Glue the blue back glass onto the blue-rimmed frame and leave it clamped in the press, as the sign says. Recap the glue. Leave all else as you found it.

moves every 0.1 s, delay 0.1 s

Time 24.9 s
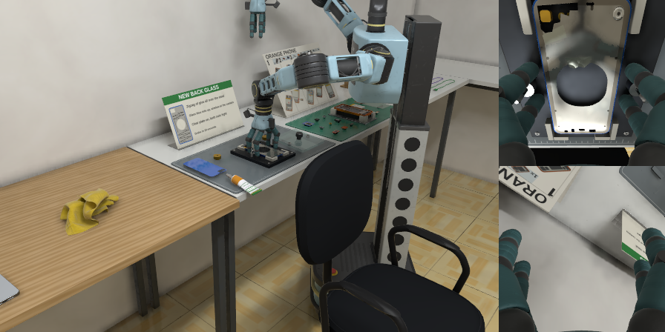C525 R508578753500600500488500401112t519434631i519566631m481566631r481434631e580540774 L511662638500600500569500572082t519549631i519451631m481451631r481549631e544576575

L498462493t500499500i500501500m500501500r500499500
L494461482501500501500t500495500i500507500m500507500r500493500
L489466469502500502500t500496500i500504500m500504500r500496500e520489479
L483477455502499503500t500496500i500505500m500505500r500495500
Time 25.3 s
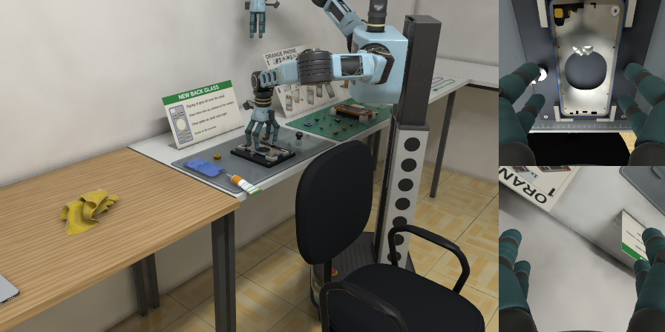C525 R508578753500600500488500401112t519434631i519566631m481566631r481434631e580540774 L510653636500600501569500572079t519547631i519453631m481453631r481547631e546574572

L479487444502499503500t500496500i500503500m500503500r500497500
L477494438503499503500i500505500m500505500r500495500
L476498436503499503500t500496500
L475499435503499504500t500497500i500505500m500505500r500495500
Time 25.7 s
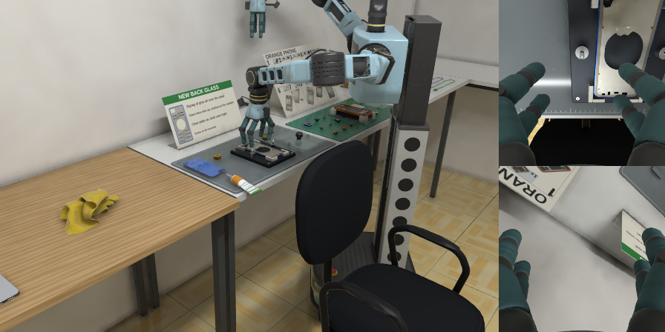C525 R508578753500600500488500401112t519434631i519566631m481566631r481434631e580540774 L503647619496600504569499573067t519542631i519458631m481458631r481541631e557574561

L475500434503499504500t500495500i500504500m500504500r500496500
L475500434503499504500i500505500m500505500r500495500
L475501435502499504500t500496500
L477504440502499504500t500497500i500505500m500505500r500495500e509505494
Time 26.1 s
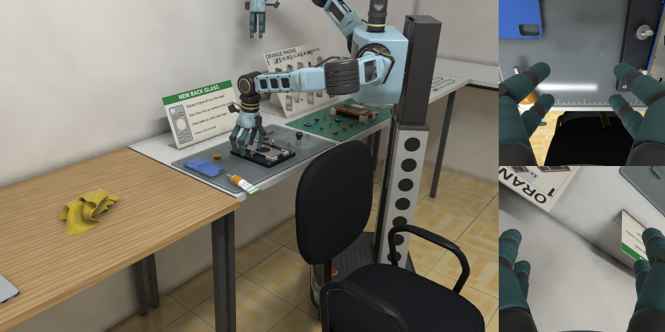C525 R508578753500600500488500401112t519434631i519566631m481566631r481434631e580540774 L495647600493599508568499573058t519537631i519463631m481463631r481537631e564577556

L480508447t500499500i500501500m500501500r500499500e505503497
L486511460501500503500e502501499
L491513473e498501501
L495510486e498503501
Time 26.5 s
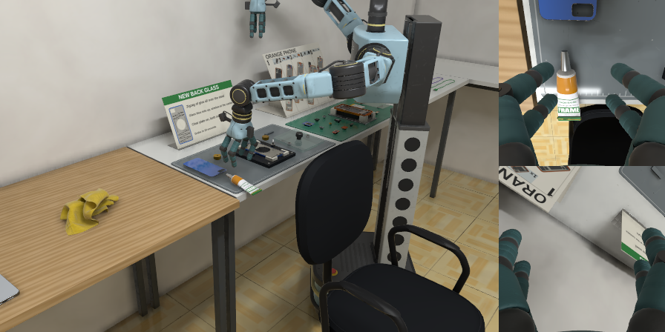C525 R508578753500600500488500401112t519434631i519566631m481566631r481434631e580540774 L489649585490599510568499574054t519535631i519465631m481465631r481534631e565578555

Le496502502
hold
hold
hold
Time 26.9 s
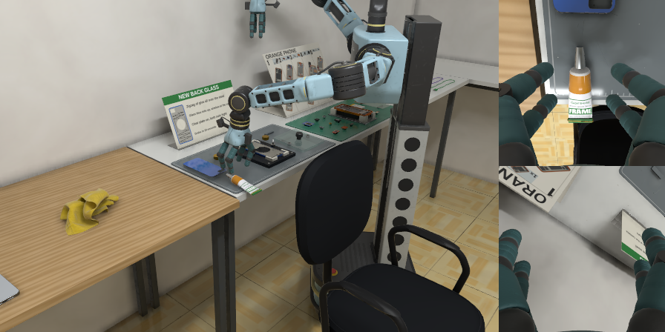C525 R508578753500600500488500401112t519434631i519566631m481566631r481434631e580541774 L487652581489599510568500573054t519535631i519465631m481465631r481535631e565578555

L501503500
L502509499t500499500i500501500m500501500r500499500
L502516499t500496499i500507499m500507499r500493499
L501522498500499500500t500496500i500503500m500503500r500497500
L500523499t500496500i500506500m500506500r500494500
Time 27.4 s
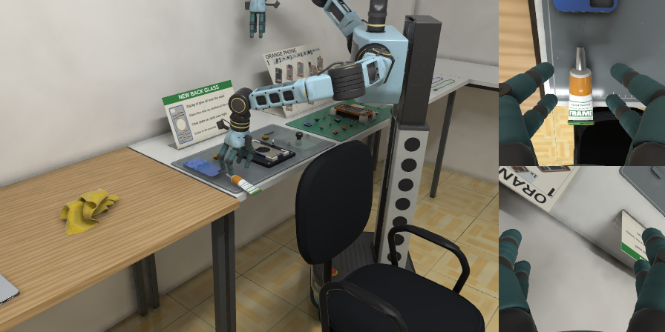C525 R508578753500600500488500401112t519434631i519566631m481566631r481434631e580541774 L488655581489599510568500573049t519533631i519468631m481468631r481532631e565579556

L500522500i500501500m500501500r500499500
L500520502t500497499i500506499m500505499r500495499
L500516502t500499500i500499500m500499500r500501500
L500511502
